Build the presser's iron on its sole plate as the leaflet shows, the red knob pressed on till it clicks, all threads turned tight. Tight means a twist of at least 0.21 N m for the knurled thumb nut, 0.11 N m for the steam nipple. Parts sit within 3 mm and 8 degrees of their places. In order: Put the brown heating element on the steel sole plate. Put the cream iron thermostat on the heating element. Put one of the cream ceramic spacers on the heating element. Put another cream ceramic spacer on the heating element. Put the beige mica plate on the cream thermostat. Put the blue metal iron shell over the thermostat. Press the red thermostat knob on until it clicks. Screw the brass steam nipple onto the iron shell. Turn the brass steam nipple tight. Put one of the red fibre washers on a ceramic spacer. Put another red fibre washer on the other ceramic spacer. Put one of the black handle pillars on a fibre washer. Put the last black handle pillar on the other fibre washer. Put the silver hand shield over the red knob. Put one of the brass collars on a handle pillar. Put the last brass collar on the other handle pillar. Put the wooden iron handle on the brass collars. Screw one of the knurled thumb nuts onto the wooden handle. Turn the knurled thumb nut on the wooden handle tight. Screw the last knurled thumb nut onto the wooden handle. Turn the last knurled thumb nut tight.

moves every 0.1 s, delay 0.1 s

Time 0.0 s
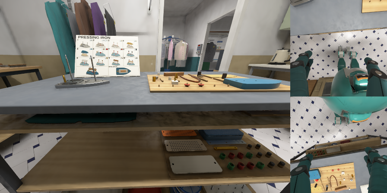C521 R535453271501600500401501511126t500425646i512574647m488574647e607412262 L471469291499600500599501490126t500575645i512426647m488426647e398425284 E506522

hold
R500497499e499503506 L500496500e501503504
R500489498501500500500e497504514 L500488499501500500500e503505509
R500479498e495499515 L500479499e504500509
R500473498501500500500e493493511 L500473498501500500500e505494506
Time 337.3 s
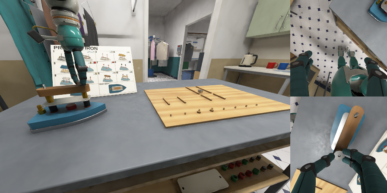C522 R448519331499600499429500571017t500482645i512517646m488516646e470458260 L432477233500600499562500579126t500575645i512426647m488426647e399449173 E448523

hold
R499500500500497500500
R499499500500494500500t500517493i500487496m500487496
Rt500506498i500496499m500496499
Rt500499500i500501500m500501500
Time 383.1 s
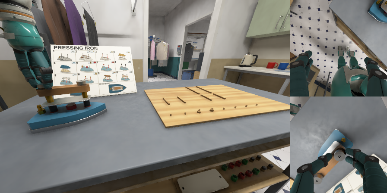C522 R425519322496600501410496544034t500475646i512525647m488525647e470458260 L432477233500600499562500579126t500575645i512426647m488426647e399449174 E448523

R500497500501480500500
R500499500501469499500
R500500501501462499500
R500500501501460500500
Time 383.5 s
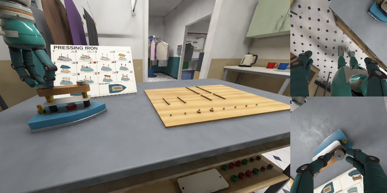C522 R425518322496600502401496516035t500474646i512526647m488525647e470457260 L432477233500600499562500579126t500575645i512426647m488426647e399449174 E448523

R500500500501459500500
R500500500502459499500e500496500
R500500500502466499500
R500499500501481500500
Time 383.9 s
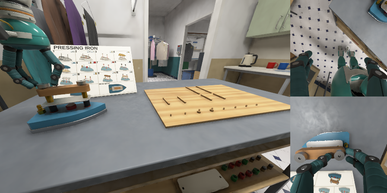C522 R425518322496600501410497457035t500474646i512526647m488525647e470457260 L432477233500600499562500579126t500575645i512426647m488426647e399449174 E448523

hold
hold
R500501500
hold
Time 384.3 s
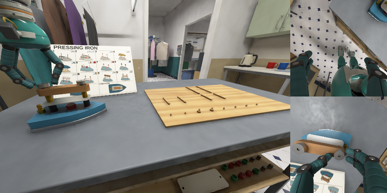C522 R425518322496600502418498442035t500474646i512526647m488525647e470456260 L432477233500600500562500579126t500575645i512426647m488426647e399449174 E448523

Rt500503500i500497500m500497500
R500501500t500505500i500494500m500495500
R500503501t500505500m500495500
R500503501500501500500t500505500i500494500m500495500
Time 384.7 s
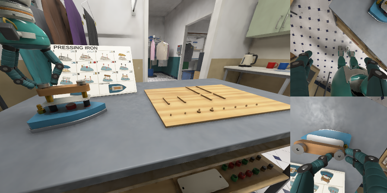C522 R425518322496600502418498442030t500476646i512523647m488523647e470456260 L432477233500600499562500579126t500575645i512426647m488426647e399449174 E448523

Rt500505500i500494500m500495500
Rt500505500i500494500m500495500
R500500500500501500500t500501500i500499500m500499500
Rt500508497i500493497m500494498
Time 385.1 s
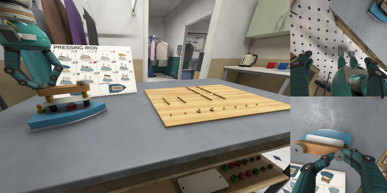C522 R425519323496600502418498443020t500481646i512518648m488519647e470456260 L432477233500600499561500579126t500575645i512426647m488426647e399449174 E448523

Rt500517492i500486494m500487495
Rt500525487i500480491m500480491
R500500500500501500500m500481492
hold
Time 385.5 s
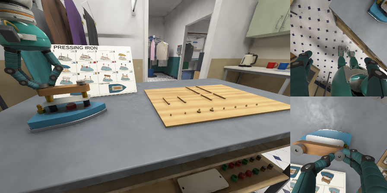C522 R425519323496600502417498444016t500483645i512516646m488517646e470456260 L432477233500600499562500579126t500575645i512426647m488426647e399449174 E448523

Ri500481492
Rt500523489
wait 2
R500499500499508500500
R500499500499517500500
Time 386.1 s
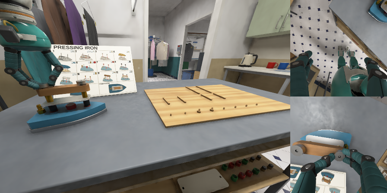C522 R425519323496600502416498446016t500483645i512516646m488517646e470456260 L432477233500600499562500579126t500575645i512426647m488426647e399449174 E448523

R500500500500521500500
R500500500500521500500
R500499500499520500500
R500499500499520501500
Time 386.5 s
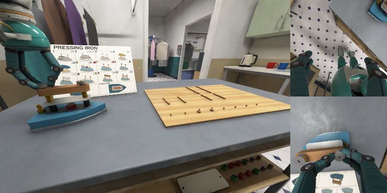C522 R425519322497600501403497476016t500483644i512516646m488517646e470457261 L432477233500600500562500579126t500575645i512426647m488426647e399449174 E448523

R500499500499521501500
R500499500500520500500
R500500500500512500500
hold
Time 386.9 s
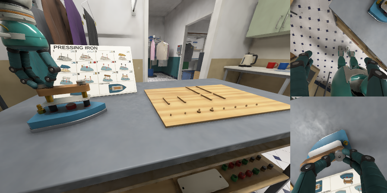C522 R425519322496600502400496501016t500483644i512516646m488517646e470458260 L432477233500600500562500579126t500575645i512426647m488426647e399448174 E448523

hold
R500500500500510500500
R500500500499517500500
R500500501499512500500
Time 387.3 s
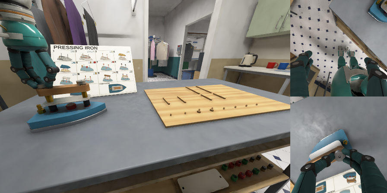C522 R425519322496600502401496511016t500483645i512516646m488517646e470458260 L432477233500600500562500579126t500575645i512426647m488426647e399449174 E448523

R500500501
hold
hold
R500500501500497500500t500520491i500485494m500484494
R500500501501493500500t500514494i500490496m500489496
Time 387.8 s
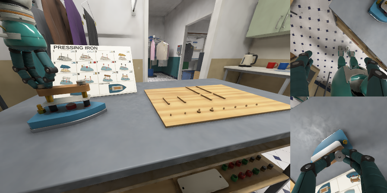C522 R425519322497600501402496517016t500483645i512515646m488517646e470458260 L432477233500600499562500579126t500575645i512426647m488426647e399449174 E448523

Rt500505498i500496499m500496499
R500500501500499500500t500499500i500501500m500501500
Rt500498500i500502500m500502500
Rt500497500i500503500m500503500
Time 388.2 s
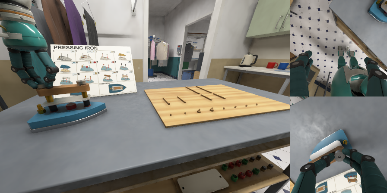C522 R425519322496600502401496510018t500482645i512516646m488518646e470458260 L432477233500600500562500579126t500575645i512426647m488426647e399449174 E448523

Rt500496500i500504500m500504500
Rt500492500i500509500m500507500
Rt500491501i500509500m500505500
Rt500492501i500506500
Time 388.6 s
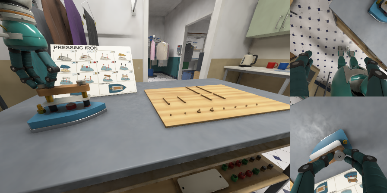C522 R425519323496600501401496511031t500476645i512523647m488524646e470458260 L432477233500600499562500579126t500575645i512426647m488426647e399449174 E448523

R500500499t500494501i500501500
hold
hold
hold
R500494500t500491500i500507500m500507500
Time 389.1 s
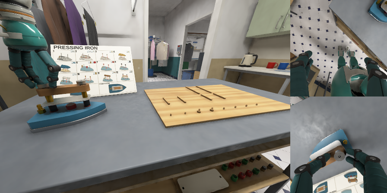C522 R425519322497600501401496511039t500470645i512526647m488526646e470458260 L432477233500600499562500579126t500575645i512426647m488426647e399449174 E448523

R500487500t500490500
R500475500t500496500m500506500e502485501
R500467500t500502500e503481502
R500463500e503481503
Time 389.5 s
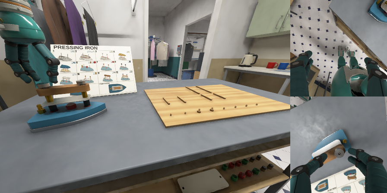C522 R425511322496600501401496511052t500463646i512533647m488532647e471452261 L432477233500600500562500579126t500575645i512426647m488426647e399448174 E448523

R500466500
R500472500
R500481500
R500492500
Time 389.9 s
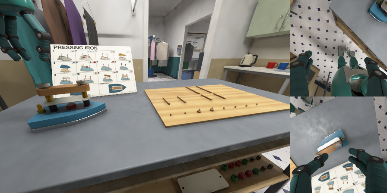C522 R425498322496600502401496511050t500465646i512533647m488533647e472447262 L432477233500600499562500579126t500575645i512426647m488426647e399448174 E448523

R500498500
hold
hold
hold
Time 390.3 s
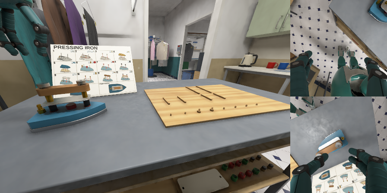C522 R425497322496600501401496511050t500465646i512533647m488533646e472447262 L432477233500600499562500579126t500575645i512426647m488426647e399449174 E448523

hold
R500500500
hold
hold
